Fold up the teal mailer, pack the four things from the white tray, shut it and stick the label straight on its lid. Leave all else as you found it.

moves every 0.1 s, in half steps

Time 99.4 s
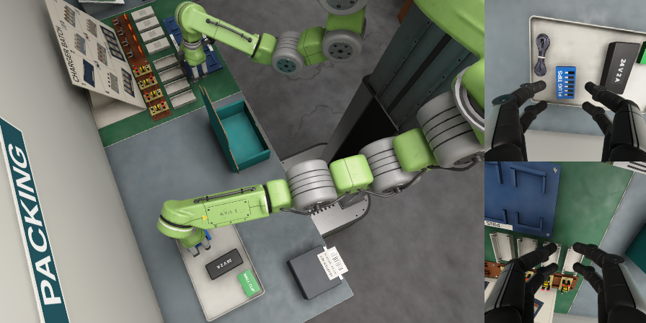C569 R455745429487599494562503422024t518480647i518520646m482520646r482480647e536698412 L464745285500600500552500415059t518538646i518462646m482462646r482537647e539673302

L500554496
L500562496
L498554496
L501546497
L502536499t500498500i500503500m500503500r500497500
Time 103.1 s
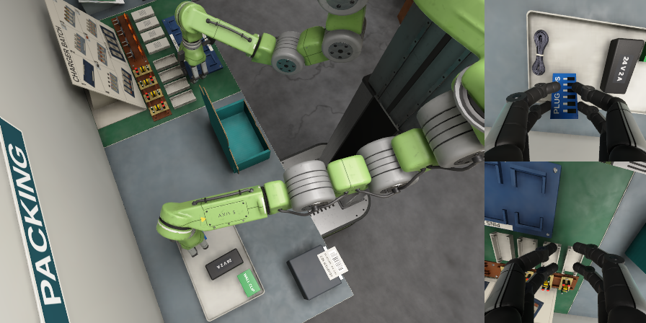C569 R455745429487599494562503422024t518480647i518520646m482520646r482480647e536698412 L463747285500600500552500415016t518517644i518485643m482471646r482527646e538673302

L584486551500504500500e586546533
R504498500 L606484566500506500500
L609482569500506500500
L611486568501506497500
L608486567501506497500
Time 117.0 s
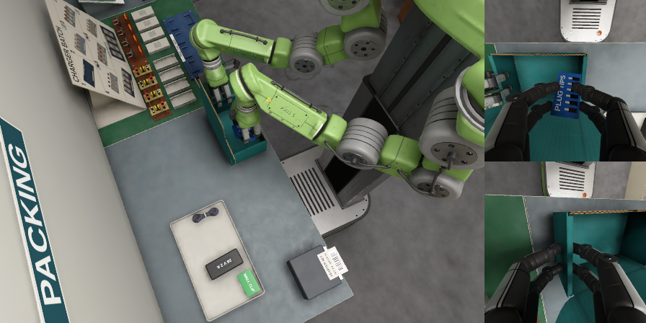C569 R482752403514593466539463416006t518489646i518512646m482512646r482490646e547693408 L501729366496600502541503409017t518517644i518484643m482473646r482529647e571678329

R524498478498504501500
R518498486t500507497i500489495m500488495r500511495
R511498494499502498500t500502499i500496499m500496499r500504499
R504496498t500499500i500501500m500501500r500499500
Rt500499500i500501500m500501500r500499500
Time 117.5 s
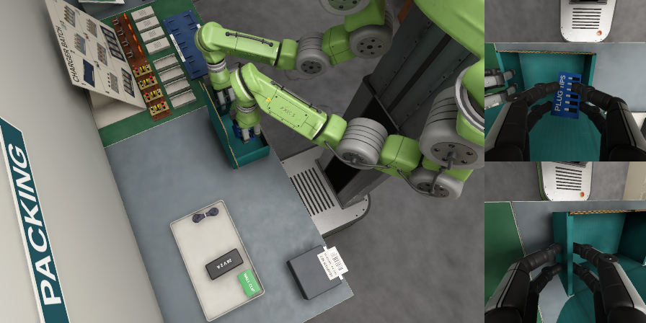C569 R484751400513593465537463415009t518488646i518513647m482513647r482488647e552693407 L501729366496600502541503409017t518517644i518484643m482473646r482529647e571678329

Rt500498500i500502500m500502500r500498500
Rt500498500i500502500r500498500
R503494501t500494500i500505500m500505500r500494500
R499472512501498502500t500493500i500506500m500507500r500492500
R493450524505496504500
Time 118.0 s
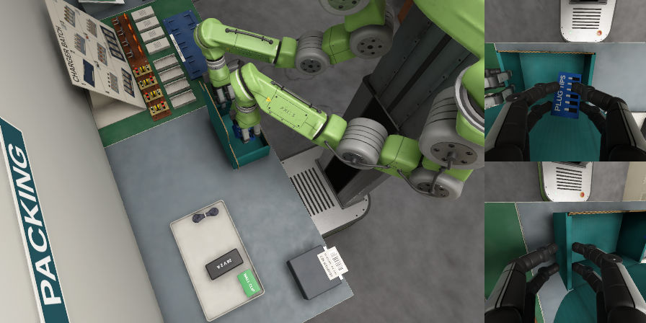C569 R484747402513593466539464415022t518481647i518519647m482519647r482481647e551692407 L501729366496600502541503409017t518517644i518484643m482473646r482529647e571678329

R481450537511492512500i500503500
R470464546516488521500i500501500m500500499r500499500
R455482551519486524500r500501500
R440498553522484524500t500501500m500499500r500501500
R425508551521484523500
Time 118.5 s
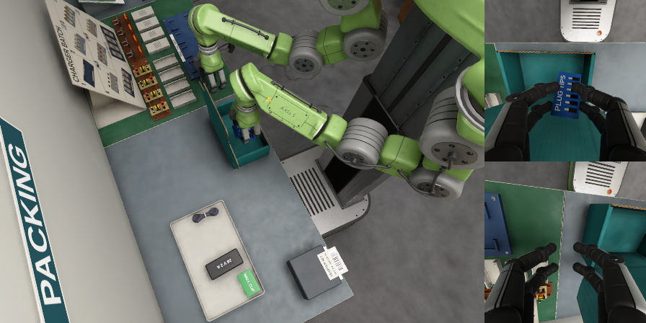C569 R471742416498598482554486417024t518480646i518520647m482520647r482480647e547693408 L501729366496600502541504409017t518517644i518484643m482473646r482529647e571678329

R417512549519486519500
R421514542517488516500
R430512535514490513500
R451506524510492510500
R474502514506496508500
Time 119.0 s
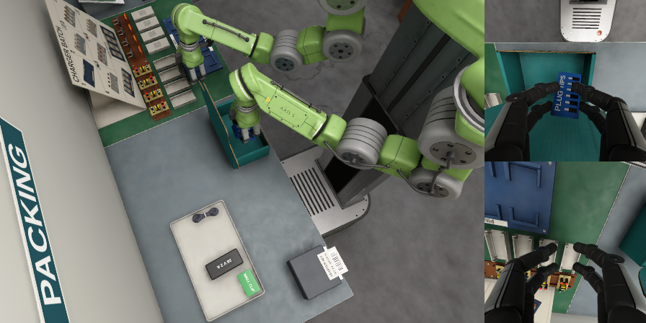C569 R453745426489599493562502422024t518480646i518520647m482520647r482480647e534697411 L501729366496600502541503409017t518517644i518484643m482473646r482529647e572678329

R491500505505498504500
hold
hold
R502500499
hold
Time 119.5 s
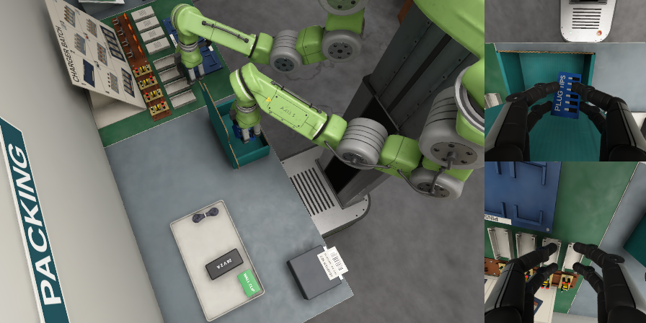C569 R452746427488599495563504422024t518480646i518520647m482520647r482480647e533697412 L501729366496600502541503409017t518517644i518484643m482473646r482529647e572678329

hold
hold
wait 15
L498530505500492496500
L493560513498484492500
L493572513498484492500
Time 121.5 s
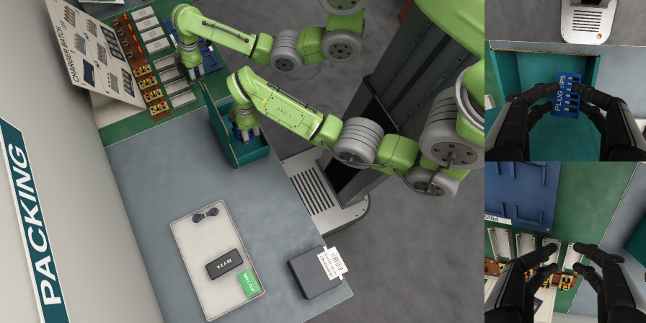C569 R452746427487599495563504422024t518480646i518520647m482520647r482480647e533697412 L500736367499600501546501411017t518517644i518484643m482473646r482529647e569679330

L496570509498490496500
L498562505
L498552501
L498542496
L496536497
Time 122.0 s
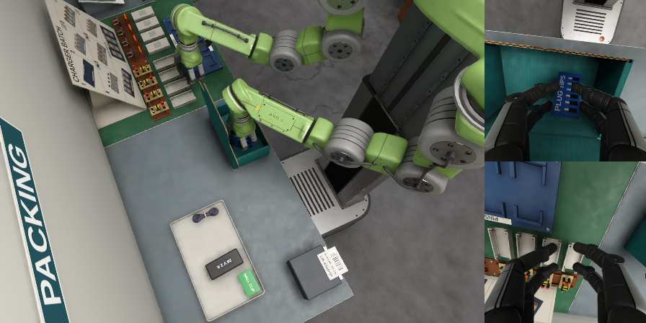C569 R452746427488599495563504422024t518480646i518520647m482520647r482480647e534697411 L499752368501600500550499413017t518517644i518484643m482473646r482529647e566684332

L496530497
L498526496
L499524498
L502520499r500484496
L504512498t500505501i500495502m500508498r500489497
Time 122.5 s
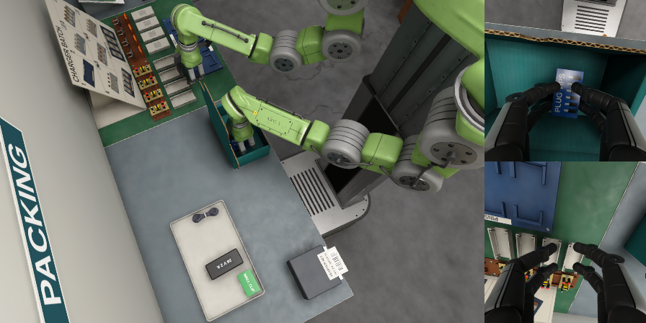C569 R452746427488599495563504422024t518480646i518520647m482520647r482480647e534697412 L497758368501600500550500413015t518516643i518485642m482473646r482529647e565686332

Lt500513503i500487503m500499499r500499499
Lt500518504i500481504m500493500r500505500
L504500500t500518503i500481504m500493500r500506500
L504478500500502500500t500512502i500490502
L504454498501506502500t500504500
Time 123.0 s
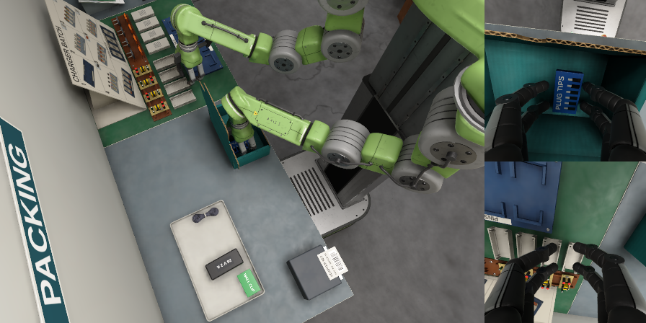C569 R452746427488599495563504422024t518480646i518520647m482520647r482480647e533697412 L498758368501600500549499413054t518536647i518466647m482466646r482534646e565686332

L508438494501510502500i500499500m500499500
L512432489500514500500t500498500
L513436482
L515446476499506498500
L512462480
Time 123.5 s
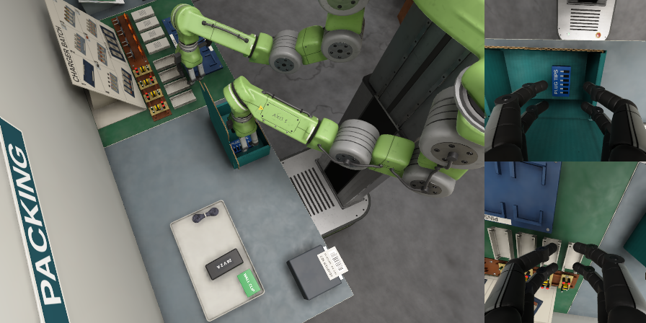C569 R452746427488599495563504422024t518480646i518520647m482520647r482480647e534697412 L500742364501600500541500409054t518535647i518465647m482465646r482535646e569681330

L509478486
L506490494
L504496498
hold
hold
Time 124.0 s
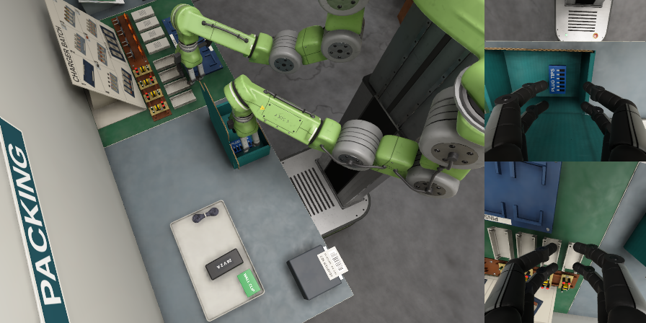C569 R452746427488599495563504422024t518480646i518520647m482520647r482480647e533697412 L501739363501600500541500409054t518535647i518465647m482465646r482535646e570680329

L527498461t500503500i500497500m500497500r500503500
L552496423t500505500i500495500m500495500r500505500e563514457
Re498498501 L559496403e571524455
Re498496501 L550496398500498500500e562526463
L534498389
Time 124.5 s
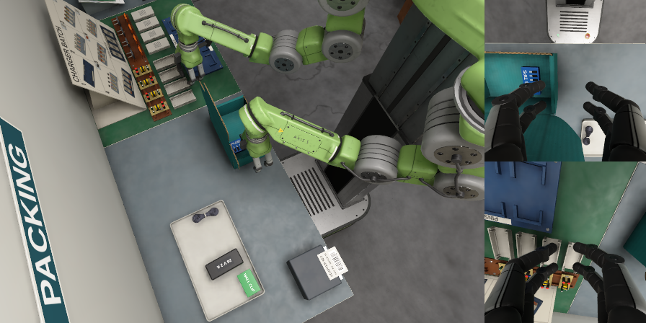C569 R452745427488599495563504422024t518480646i518520647m482520647r482480647e534697412 L511738344500600501541501409063t518539647i518461647m482461646r482539646e583684320

L516502382499498498500
L501504379499496498500
L489506377
L472510379498496501500
L456512380
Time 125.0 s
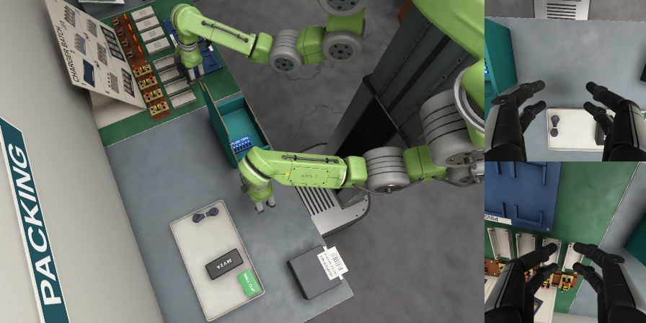C569 R452746427488599495563504422024t518480646i518520647m482520647r482480647e533697412 L509739312501600501544501410063t518539647i518460647m482460646r482539646e585686314

L448512382498498501500
L443512385498496501500
L441514386
L443514390496498502500
L448512399496498502500
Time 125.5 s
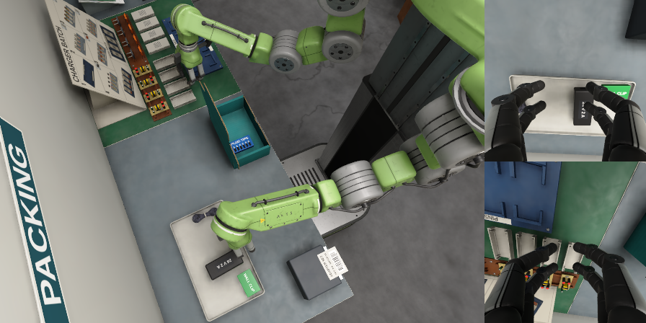C569 R452746427488599495563504422024t518480646i518520647m482520647r482480647e534697412 L494744282502600501546500411063t518539647i518460647m482460646r482539646e566686305

L456508410
L471504436499498503500
L482502462
L493500483
hold
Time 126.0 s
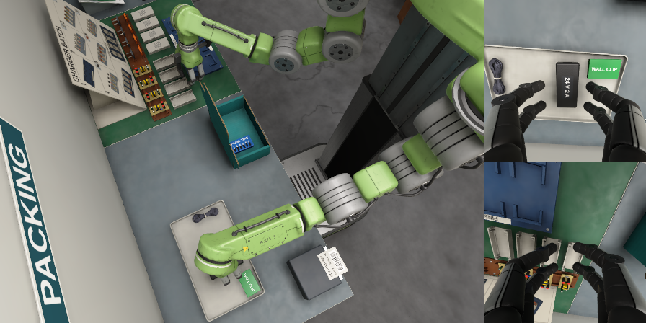C569 R452746427488599495563504422024t518480646i518520647m482520647r482480647e534697412 L486745267501600501547500412063t518539647i518460647m482460646r482539646e557684297

hold
hold
L500526496
L498550492
L498554492
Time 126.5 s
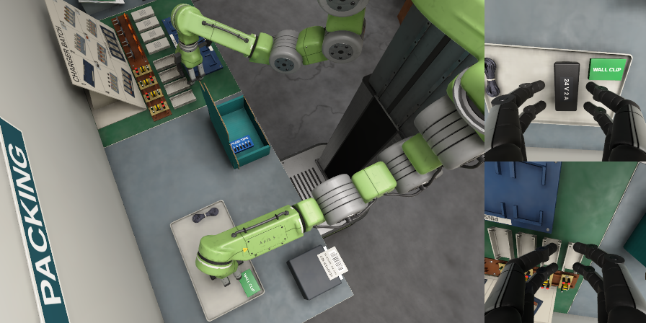C569 R452746427488599495563504422024t518480646i518520647m482520647r482480647e534697412 L486751267501600501547500412063t518539647i518460647m482460646r482539646e556686297

L499546494498498501500
L503538496
L503532501t500497500i500503500m500503500r500497500
L503516501t500495500i500505500m500505500r500495500
Lt500495500i500505500
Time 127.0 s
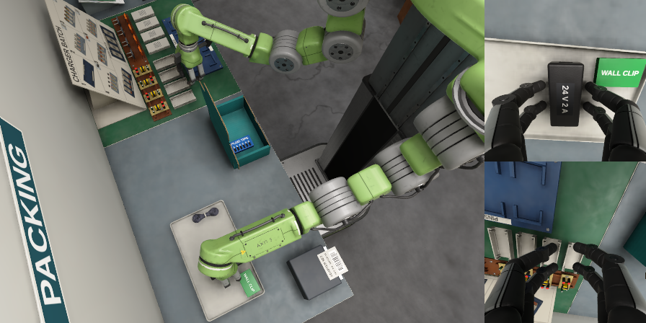C569 R452746427488599495563504422024t518480646i518520647m482520647r482480647e534697412 L485760266501600500548500412059t518537647i518462647m482462646r482537646e555688296

Lt500495500i500505500m500505500r500495500
Lt500495500i500505500m500505500r500495500
Lt500495500i500505500m500505500r500495500
Lt500495500i500505500m500505500r500495500
Lt500499500i500501500m500501500r500499500
L503494501t500494498i500509498m500508498r500492498
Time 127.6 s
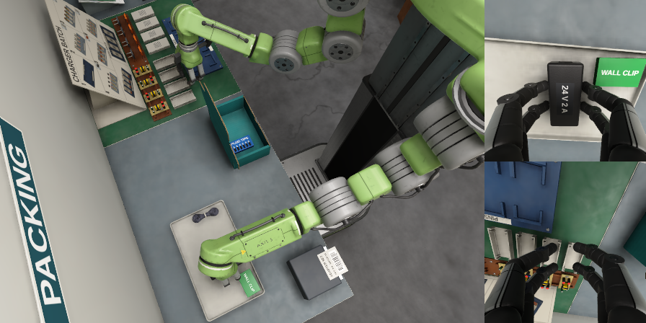C569 R452746427488599495563504422024t518480646i518520647m482520647r482480647e534697412 L485760266501600500548500412047t518531647i518468647m482468647r482532647e555688296

L503476501t500488497i500517496m500516496r500484496
L502454499t500485496i500522494m500521494r500479494
L502438499
L502436499
L503450501m500520495
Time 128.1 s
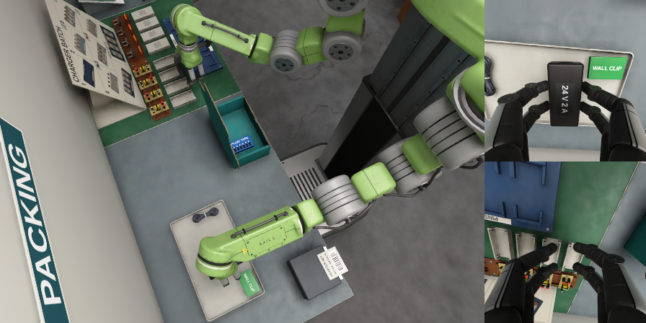C569 R452746427488599495563504422024t518480646i518520647m482520647r482480647e534697412 L485749266500600500548500412045t518530647i518469647m482469646r482530646e556685297

L503470501
L502488499
hold
hold
L503496501
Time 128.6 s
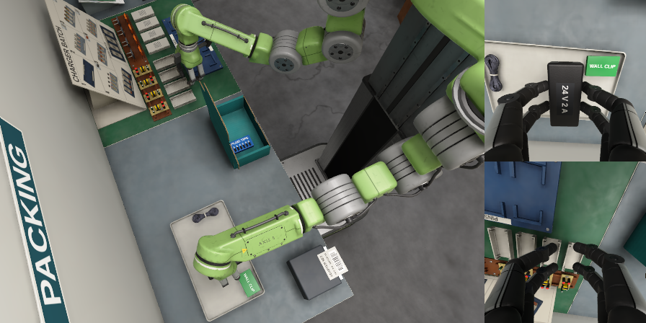C569 R452746427488599495563504422024t518480646i518520647m482520647r482480647e534697412 L485745266501600500548500412045t518530647i518469647m482469646r482530646e556683297

L506494508
Re498510501 L528492544500502500500e502498504
L551488584500504500500e559518546
L563484605e575524555
L565482608500504500500
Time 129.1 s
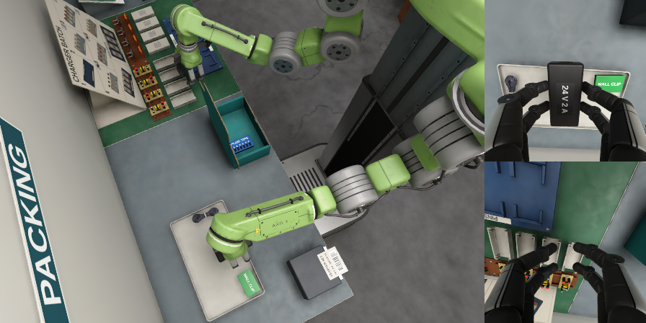C569 R452746427488599495563504422024t518480646i518520647m482520647r482480647e534698412 L494743280500600500546500411045t518530647i518469647m482469646r482530646e567686305

L563482605502504499500
L562486603502504499500
L557486603
L552488606502502499500
L542488609502504499500
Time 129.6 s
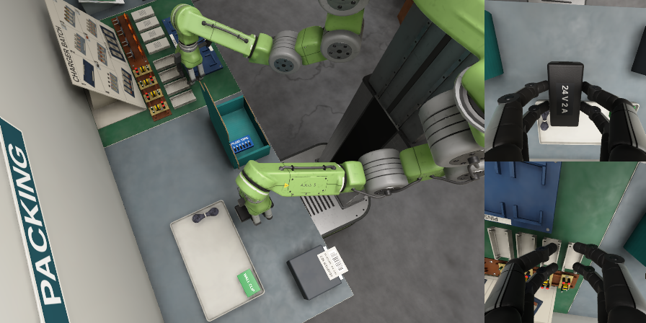C569 R452746427488599495563504422024t518480646i518520647m482520647r482480647e533697412 L510739309500600499544499410045t518530647i518469647m482469646r482530646e586686314

L532490610
Re500498500 L521492611504502498500e506500511
L512494612504502498500e490506512
L498494610502502499500e475500518
L483494604e459492524
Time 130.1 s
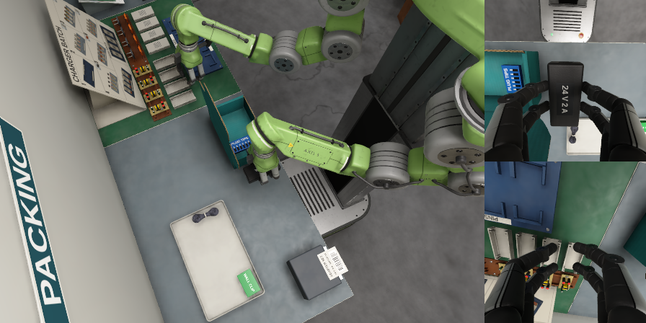C569 R452746427488599495563504422024t518480646i518520647m482520647r482480647e533697412 L514737338501600499542499409045t518530647i518469647m482469646r482530646e587685318

L468496601
L458498600
L453498598
L450498597
L449498595
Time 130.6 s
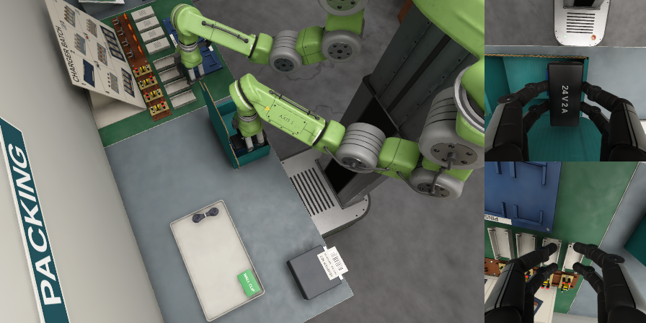C569 R452746427488599495563504422024t518480646i518520647m482520647r482480647e533697412 L503737365502600499541499409045t518530647i518469647m482469646r482530646e570682330

L451502592
L460520574
L470540554
L483558532
L491566516
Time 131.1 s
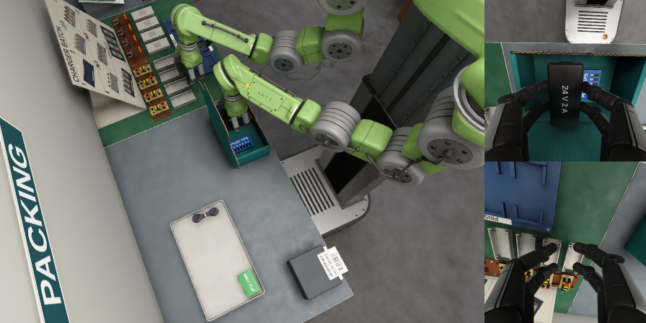C569 R452746427488599495563504422024t518480646i518520647m482520647r482480647e534697411 L493746383502600500542499409045t518530647i518469647m482469646r482530646e557680341

L497566506501502502500
L499556503
L501544502
L503532501
L502516499
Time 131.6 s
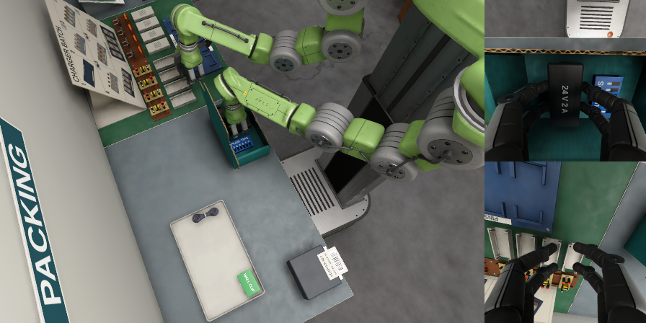C569 R452746427488599495563504422024t518480646i518520647m482520647r482480647e534697411 L492760384502600500541499409045t518530647i518469647m482469646r482530646e556684342

hold
hold
Lt500489497i500516496m500515497r500485497
L504498498t500496499i500505499m500505499r500495499
Lt500501500i500499500m500499500r500501500
L504494498t500501500i500499500m500499500r500501500
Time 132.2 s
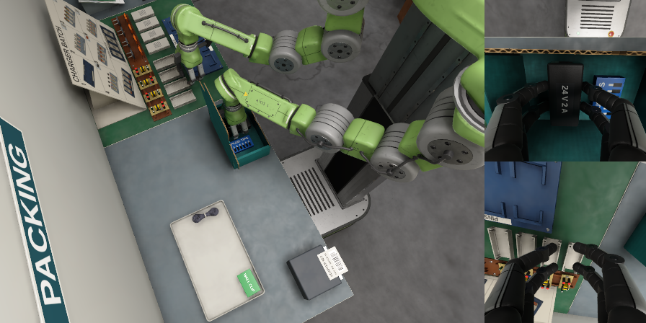C569 R452746427488599495563504422024t518480646i518520647m482520647r482480647e534697412 L492760384501600500541499409048t518531647i518468647m482468646r482531646e556684342

L504476498t500502500i500499500m500499500r500502500
L503454501t500502500i500498500m500498500r500502500
L506436499t500505500i500496500m500495500r500505500
L511428492m500496500r500504500
L516426480
